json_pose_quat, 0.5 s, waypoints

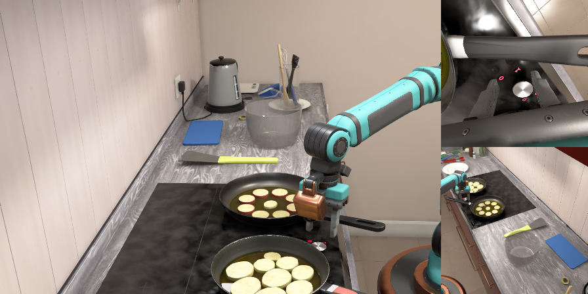R 710 185 40, 7 5 -100, -58 81 0, 52. Camera 1311 1169 717, -31 -88 -37, -93 35 -5
{"arm": {"position": [0.710, 0.185, 0.040], "rotation": [0.039, -0.307, 0.951, 0.011], "gripper": 0.052}}

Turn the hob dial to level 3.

{"arm": {"position": [0.734, 0.212, 0.026], "rotation": [-0.001, -0.447, 0.894, 0.000]}}
